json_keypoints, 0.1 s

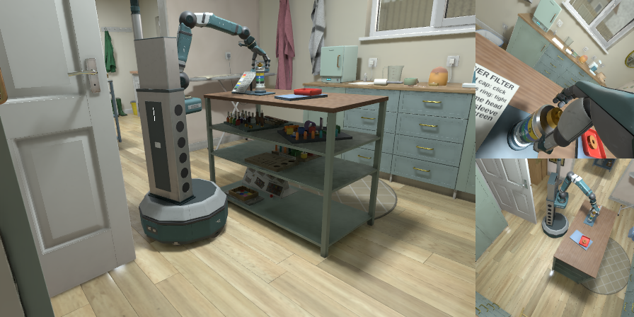R 525 -280 998, 0 0 -100, 84 -54 0, 79, tips 15 0 125, 21 94 126, 4 94 125. Base. Camera -1295 -1372 1050, 77 55 -30, 57 -82 -4
{"arm": {"points": [524.4, -279.4, 1118.3, 482.8, -252.9, 998.2, 566.3, -306.3, 998.4], "thumb": [15.3, -0.3, 124.7], "index": [21.2, 93.8, 125.8], "middle": [3.8, 93.8, 125.5]}, "base": [0.0, 0.0, 0.000]}

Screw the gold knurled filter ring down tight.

{"arm": {"points": [527.8, -290.6, 1130.8, 486.4, -263.5, 1010.7, 569.0, -318.2, 1010.8], "thumb": [15.1, -0.3, 124.7], "index": [21.1, 94.4, 125.7]}}
